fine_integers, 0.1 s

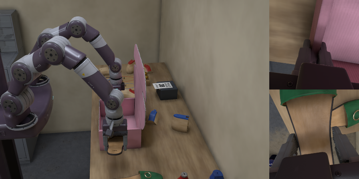R 452 -328 167, 0 0 -100, 100 -8 0, 67. L 480 149 99, 0 0 -100, 0 -100 0, 17. Base. Camera 421 -1293 949, 10 88 -47, 99 -11 0
45173,-32783,16714,-23128,-21251,-17,6712,48032,14887,9942,-31368,36,43,1656,0,0,0

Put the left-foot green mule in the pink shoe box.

45162,-32761,16772,-23119,-21239,-35,4500,49736,14918,9858,-31345,-37,-75,683,3,1,2
